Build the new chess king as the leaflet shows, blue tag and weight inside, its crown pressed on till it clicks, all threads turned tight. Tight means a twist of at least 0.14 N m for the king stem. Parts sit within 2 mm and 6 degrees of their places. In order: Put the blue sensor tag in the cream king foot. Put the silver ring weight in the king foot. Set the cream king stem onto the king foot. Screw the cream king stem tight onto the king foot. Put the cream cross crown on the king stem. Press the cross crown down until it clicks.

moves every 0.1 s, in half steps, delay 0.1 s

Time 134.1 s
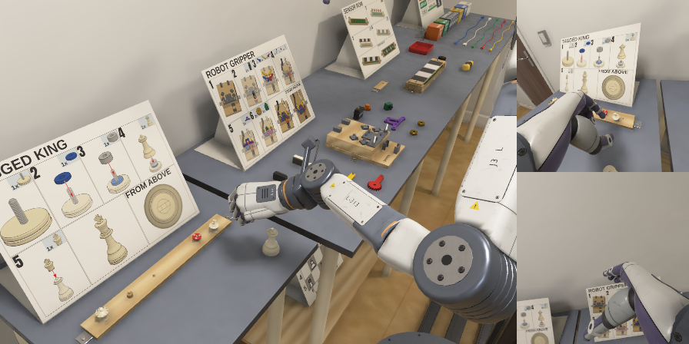C534 R532558523431566469448485584096t515488623i521606624m504606625r487607622l472604602e640545570 L496653437476585547597519515018t515476624i515430625m506457574r490460566l479461560e565601344

L486510504518464498500
L486512504518462498500e529544543
L487516506518464498500
L485522506516464496500
L486530504516464496500
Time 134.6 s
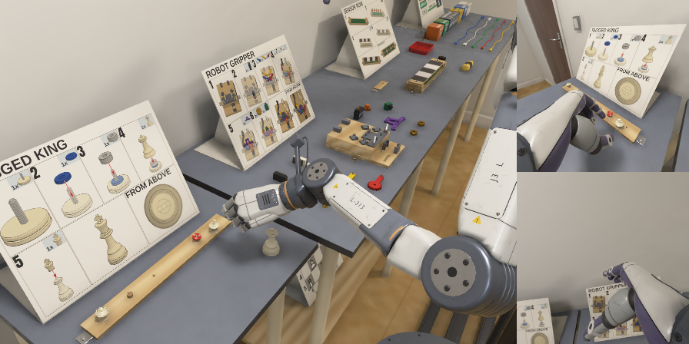C534 R532558523431566469448485584096t515488623i521606624m504606625r487607622l472604602e640545570 L492656438463578550588512547018t515476624i515430625m506457574r490460566l479461560e572612355

L486536504516462498500
L486542504516464498500
L489538505516468498500
L490530503512476499500
L494520503506484499500
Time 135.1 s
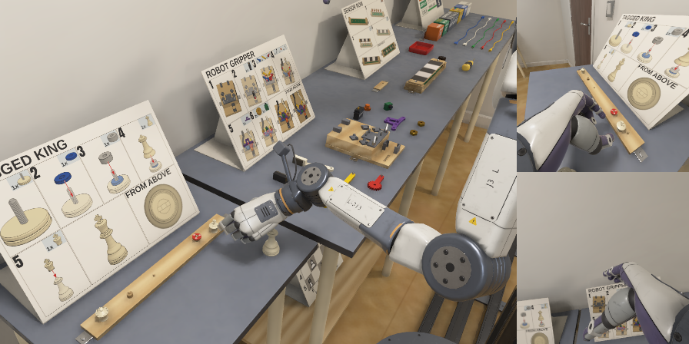C534 R532558523431566469448485584096t515488623i521606624m504606625r487607622l472604602e640545570 L488665439450572547570502571018t515476624i515430625m506457574r490460566l479461560e579621369

hold
L500502500
hold
hold
L487510512502500500500e485500512
L475520523e475502527
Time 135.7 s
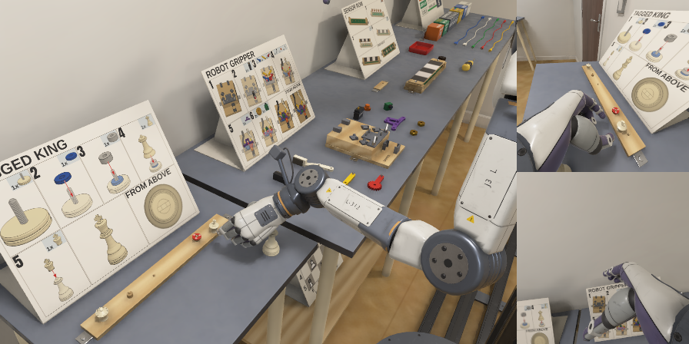C534 R532558523431566469448485584096t515488623i521606624m504606625r487607622l472604602e640545570 L487667439448572546567501575018t515476624i515430625m506457574r490460566l479461560e579621372

L466528532
L467530530500500498500
L475526523
L484518516
L493510507
